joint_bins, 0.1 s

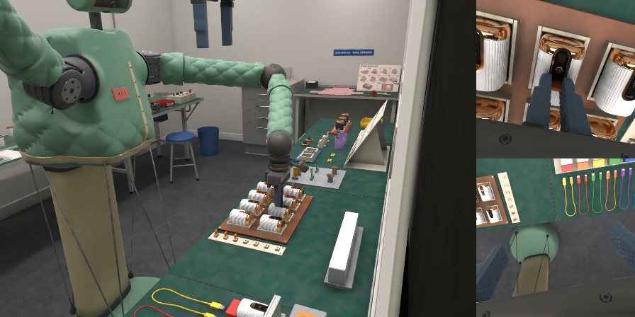R joints -19 132 31 105 129 -85 32, 676 -401 615, 0 0 -100, 0 -100 0, 110. L joints 84 29 -107 104 -101 72 -107, 704 18 73, 0 0 -100, -9 -100 0, 11. Torso joints 737. Camera 958 -1064 624, -33 89 -33, 94 34 -3

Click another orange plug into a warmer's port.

128 128 128 128 128 128 128 255 128 128 128 128 127 128 128 56 128
